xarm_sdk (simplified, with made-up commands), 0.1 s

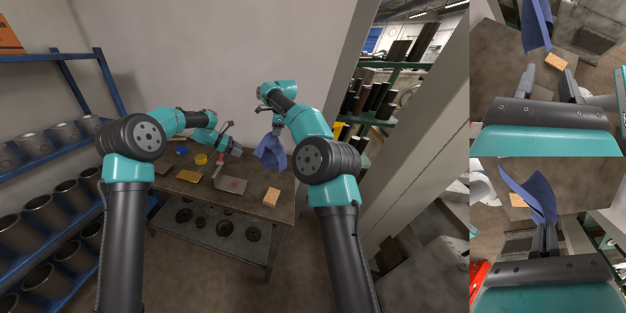R 759 -74 332, 6 1 -100, 99 -10 6, 3. L 696 95 255, 8 -89 -45, -100 -9 0, 43. Camera 57 14 659, 81 13 -57, 16 -99 0
right.set_servo_cartesian([759.3, -73.8, 331.9, 176.8, -1.1, 84.1])
right.set_gripper_position(24)
left.set_servo_cartesian([695.9, 94.8, 254.8, -179.9, -63.2, -84.9])
left.set_gripper_position(387)

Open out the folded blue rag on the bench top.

right.set_servo_cartesian([759.3, -73.9, 331.9, 176.7, -0.6, 94.6])
right.set_gripper_position(0)
left.set_servo_cartesian([706.2, 85.4, 256.3, -180.5, -65.8, -87.8])
